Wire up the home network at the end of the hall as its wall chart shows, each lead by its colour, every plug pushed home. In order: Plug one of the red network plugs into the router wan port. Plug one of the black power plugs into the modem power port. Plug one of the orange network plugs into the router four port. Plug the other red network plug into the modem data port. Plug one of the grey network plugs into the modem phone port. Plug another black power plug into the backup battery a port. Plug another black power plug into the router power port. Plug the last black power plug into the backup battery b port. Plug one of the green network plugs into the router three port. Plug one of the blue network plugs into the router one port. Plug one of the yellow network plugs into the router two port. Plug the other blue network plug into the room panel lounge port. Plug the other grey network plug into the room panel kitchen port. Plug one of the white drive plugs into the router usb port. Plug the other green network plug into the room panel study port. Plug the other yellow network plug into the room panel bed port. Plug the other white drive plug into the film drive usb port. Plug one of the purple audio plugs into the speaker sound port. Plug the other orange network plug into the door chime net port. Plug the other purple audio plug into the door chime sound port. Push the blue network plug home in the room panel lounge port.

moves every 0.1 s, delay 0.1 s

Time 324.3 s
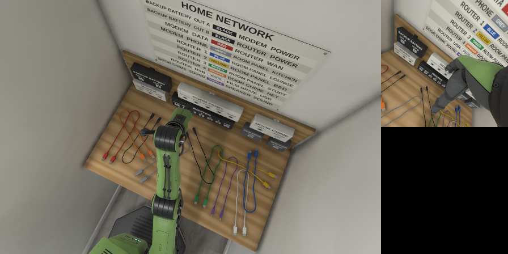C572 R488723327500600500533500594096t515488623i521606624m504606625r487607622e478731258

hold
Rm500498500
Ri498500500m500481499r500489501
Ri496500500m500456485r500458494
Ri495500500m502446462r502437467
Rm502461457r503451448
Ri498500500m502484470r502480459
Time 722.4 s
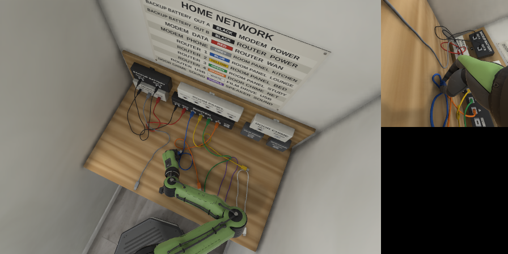C572 R480811318537582544448479583002t513535624i516560626m506545563r490543555e539758243

Rt502495500i498502499m500500508r500496507
Rt503492501i494506500m500500506r500497507
Rt503492502i497505500m500500506r500499506
Rt503492502i497504500m500499504
R500498500
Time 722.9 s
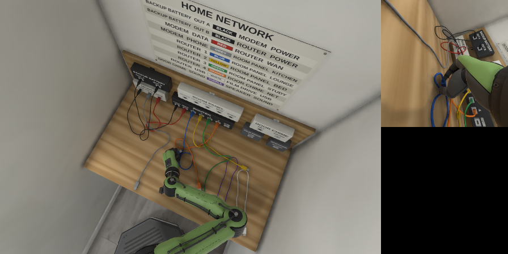C572 R480811318537582544448479583008t514532623i516566626m506544572r490540565e539758243

R500495499t503493502i499500500
R500491499i500498500
R498488498t500499500
R497487497t499503499
R496487496500501499500
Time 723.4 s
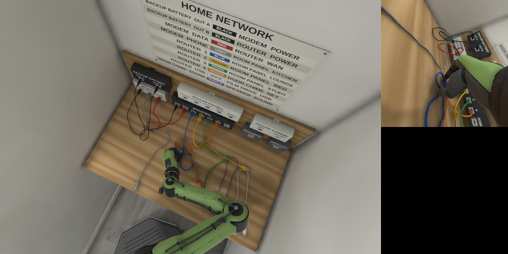C572 R479806317537582544448479583014t516526625i515566626m506543574r490540566e539743250

R497492497
hold
R500500499
hold
hold
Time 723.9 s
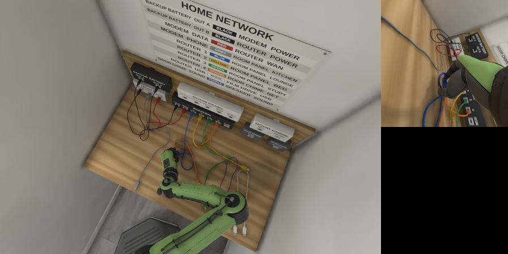C572 R479804317538582544448479583012t515527624i515566626m506543574r490540566e537735255

Rt499499500i500501500
Rt499492500i500509500
Rt500492500
hold
hold
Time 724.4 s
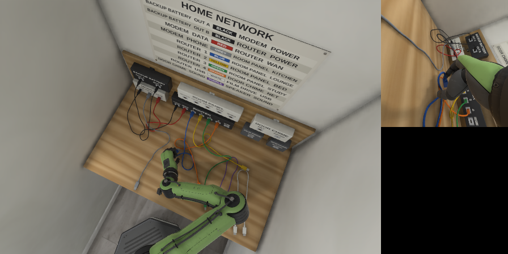C572 R479804317538582544448479583024t515520624i515574626m506543574r490540566e537735255

hold
hold
R498497499
R495494497501499500500
R491490494
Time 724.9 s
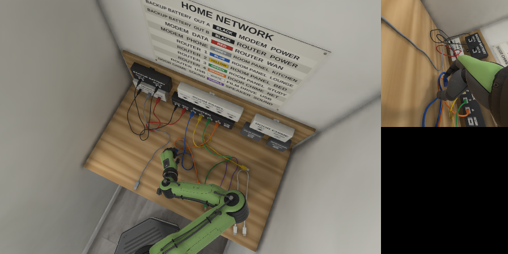C572 R478803316538581545448479583025t515519624i515575626m506543574r490540566e536733256

R489487491502499501500
R482485490502496503500
R474486490501492506500
R464488490499486509500
R455489491497481512500
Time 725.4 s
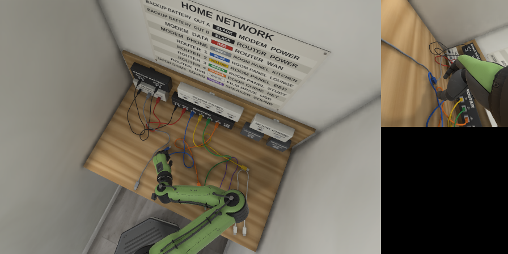C572 R466796311525583549440473576025t515519624i515575626m506543574r490540566e536732257

R455489491497479512500
R459487491499479510500
R467486492500481507500
R476488494501485504500
R485493496501490502500
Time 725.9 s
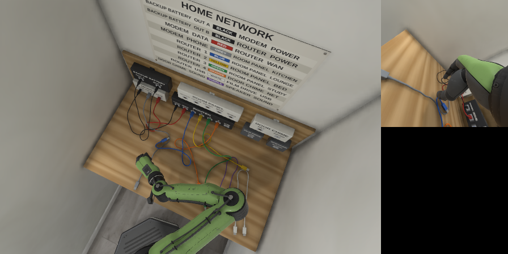C572 R447790307497586551424465554025t515519624i515575626m506543574r490540566e535729258

R493497498
R499499500500499501500
hold
Rt500502500i500497500
R503498504502501499500t500506500i500494500
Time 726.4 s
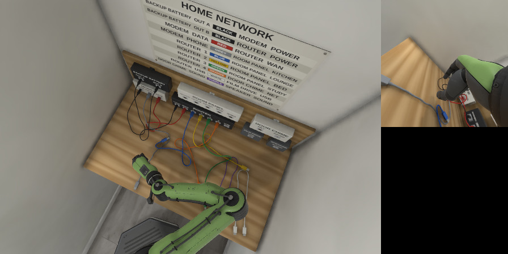C572 R444789307492586551421464550024t515520624i515574626m506543574r490540566e535728258

R507496508505503496500i500494500
R514493513509505493500t500505500i500493500
R519491517512507490500t500504500
R528489520514510485500t500504499i501494498
R537488522515512479500t499500500i500499500
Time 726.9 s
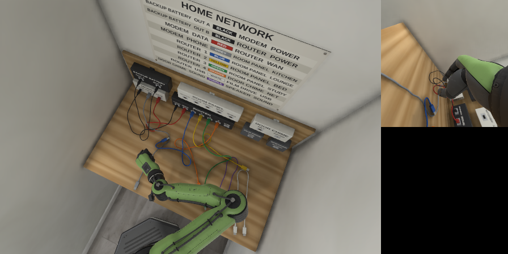C572 R451785313507578563421466551013t515527624i515566626m506543574r490540566e536732256

R544489521514514475500t500501500
R548493518511515473500
R550497512506515471500t500501500e501533490
R550500507502515470500e499537489
R548503502497515471500
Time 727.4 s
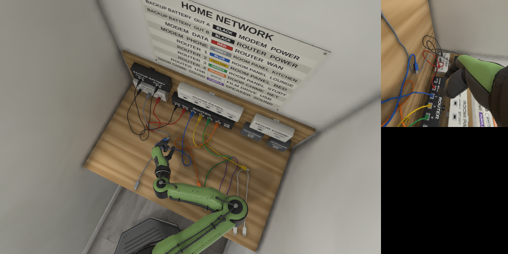C572 R477781323555550567426492567011t515528624i515566626m506543574r490540566e538744252

R546505498493515471500
R543506494489514472500
R541509490485513473500
R535509488484511476500
R528508488484509481500
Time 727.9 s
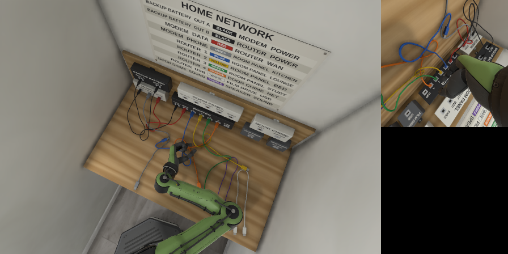C572 R502784319589520541454542578011t515528624i515566626m506543574r490540566e534764247

R518505491489506488500
hold
R502500499
R500500500500500500500
R500500500
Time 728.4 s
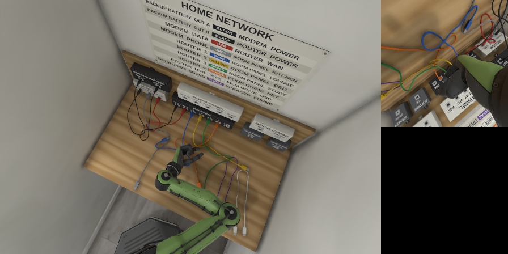C572 R507785316593514535463554576011t515528624i515566626m506543574r490540566e533767247

hold
B502500505
B506500516
B511500532
R498500502 B515501548
B520501561
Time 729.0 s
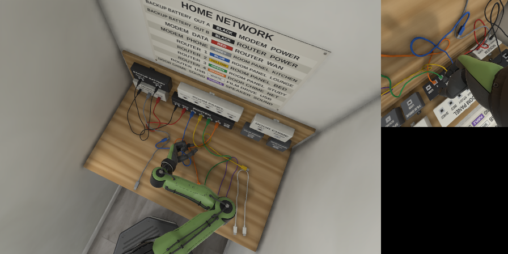C572 R494785325590514542457554573011t515528624i515566626m506543574r490540566e525767258

B523502569
R498500500 B525502574
B525502576
B525502575
B524502570
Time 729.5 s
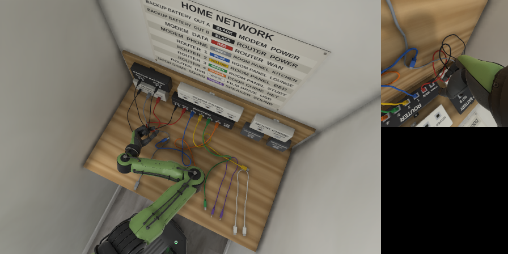C572 R445785345576515564440554559011t515528624i515566626m506543574r490540566e493767288

B521502562
B517501550
R501499499 B512501536
R502499499 B508501521
hold
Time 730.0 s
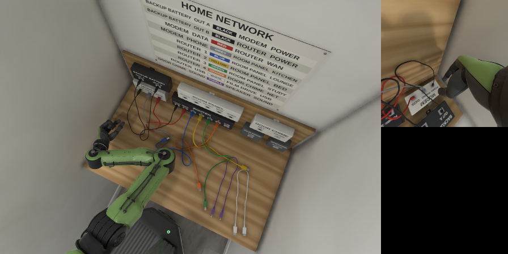C572 R413785351564514575431554548011t515528624i515566626m506543574r490540566e470767302

R502500500
hold
hold
hold
B500500500
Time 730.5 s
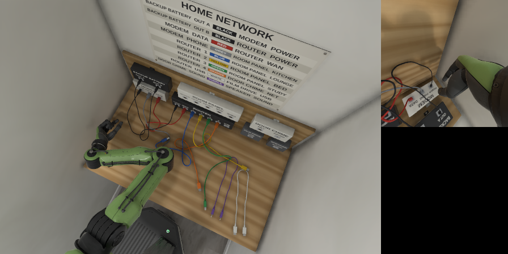C572 R412785351564514575431554548011t515528624i515566626m506543574r490540566e469766303

R500498500
R500494500e500494500
R500489500e500488500
R500483500e501482500
R501480499e500479500
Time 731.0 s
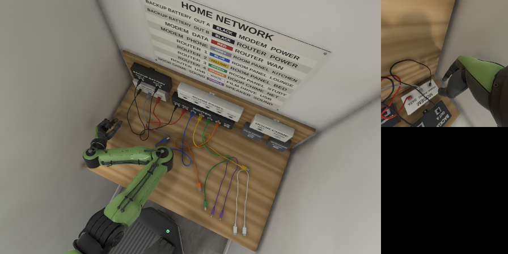C572 R412780351564514575431554548011t515528624i515566626m506543574r490540566e469762303

R500476500e500477501
R500472500e499477501
R500471500e498477501
R501473500e499476501
R501476500e500476501
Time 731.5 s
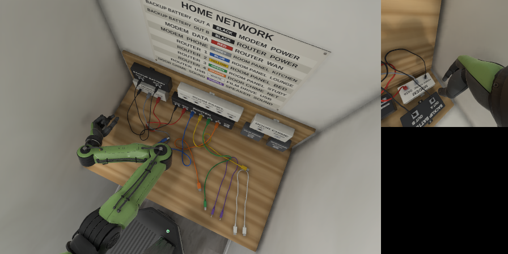C572 R412767351564514575432554549011t515528624i515566626m506543574r490540566e468750304

R501475500e500476501
R501476500e500477500
R501476500e500477500
R501477500e500477500
R501477500e500477500
